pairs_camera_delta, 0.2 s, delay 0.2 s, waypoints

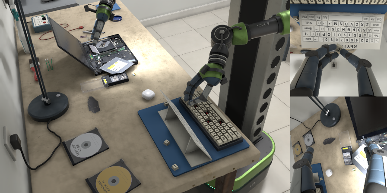R -219 -248 1253, -35 90 26, -16 -33 93, 126, tips 0 -75 146, 12 74 147, -12 74 147. L 159 11 1006, -56 76 33, 30 55 -77, 5, tips 0 12 145, 12 -14 147, -12 -7 146. Base. Camera 824, -7 -76 -64

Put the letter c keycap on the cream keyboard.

R: position x=+0 y=+0 z=+0 | L: position x=+53 y=+17 z=+13 rotation rx=+10.9 ry=-1.0 rz=-16.8 grip=-4 thumb thumb_x=+0 thumb_y=-2 thumb_z=-1 index index_x=+0 index_y=+3 index_z=-1 middle middle_x=+0 middle_y=+0 middle_z=+0 | base forward=+0 left=+0 turn_left=+0.0
